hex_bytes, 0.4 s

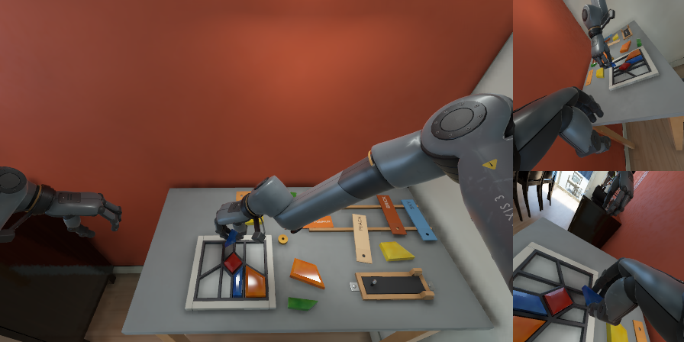R -71 605 357, 0 100 0, -96 0 28, 18, tips 17 27 123, 25 62 125, 6 62 124, -13 42 57. L -398 531 331, 1 100 0, -88 1 -47, 37, tips 17 -20 124, 26 -74 125, 6 -74 125, -13 -40 67. Base. Camera 683, 0 70 71, 100 0 0

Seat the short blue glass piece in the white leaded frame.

8A087A9067F380346BF898008008008008008008008008008008008008008008008008008009CA800800800800800800800800800800800800800800800
